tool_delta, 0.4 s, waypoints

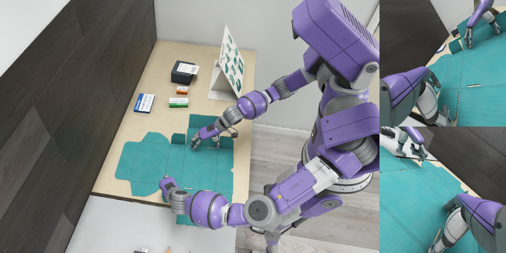R 94 1131 848, -1 100 0, -100 -1 -7, 96, tips 18 -6 124, 21 106 124, 4 111 125, -12 108 121. L -64 1124 604, -8 98 16, 43 18 -88, 30, tips 16 -16 107, 16 -78 107, 6 -44 74, -10 -40 66. Base. Camera 1147, 1 76 65, 100 -1 0

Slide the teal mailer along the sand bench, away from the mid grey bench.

R493457506502500515500t499497500i500500500m500493501r499497502 L500500500500500500501t500500501i499500501m500500499r500500500 B500500500
